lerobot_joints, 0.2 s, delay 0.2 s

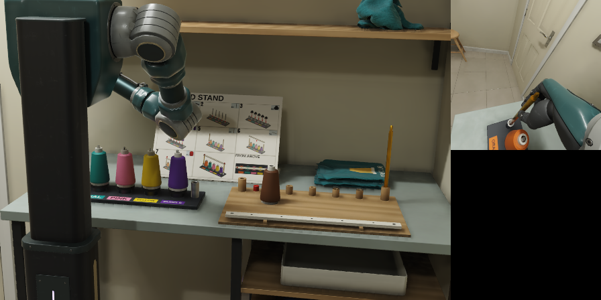R joints 45 2 -61 94 43 -71 23, 442 245 202, -20 18 -96, 62 79 2, 2, tips 16 34 124, 16 56 125, 7 45 62, -10 43 56, -22 42 51. Torso joints 832. Base. Camera -1196 -501 602, 96 14 -26, 15 -99 2
{"j1.pos": 45.1, "j2.pos": 2.2, "j3.pos": -60.8, "j4.pos": 94.1, "j5.pos": 43.4, "j6.pos": -70.9, "j7.pos": 23.3, "grip.pos": 2, "thumb_x.pos": 15.9, "thumb_y.pos": 33.6, "thumb_z.pos": 124.0, "index_x.pos": 16.1, "index_y.pos": 55.5, "index_z.pos": 125.2, "middle_x.pos": 6.7, "middle_y.pos": 45.3, "middle_z.pos": 62.4, "ring_x.pos": -10.2, "ring_y.pos": 42.6, "ring_z.pos": 55.6, "little_x.pos": -22.0, "little_y.pos": 42.2, "little_z.pos": 50.8, "t1.pos": 832.3, "forward.pos": 0.0, "left.pos": 0.0, "turn_left.pos": 0.0}

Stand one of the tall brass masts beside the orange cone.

{"j1.pos": 42.7, "j2.pos": 2.7, "j3.pos": -62.0, "j4.pos": 91.8, "j5.pos": 42.2, "j6.pos": -67.3, "j7.pos": 21.5, "grip.pos": 0, "thumb_x.pos": 16.8, "thumb_y.pos": 43.5, "thumb_z.pos": 121.1, "index_x.pos": 17.7, "index_y.pos": 45.6, "index_z.pos": 121.7, "middle_x.pos": 6.7, "middle_y.pos": 45.4, "middle_z.pos": 62.4, "ring_x.pos": -10.3, "ring_y.pos": 42.9, "ring_z.pos": 55.3, "little_x.pos": -21.3, "little_y.pos": 41.3, "little_z.pos": 51.6, "t1.pos": 832.3, "forward.pos": 0.0, "left.pos": 0.0, "turn_left.pos": 0.0}
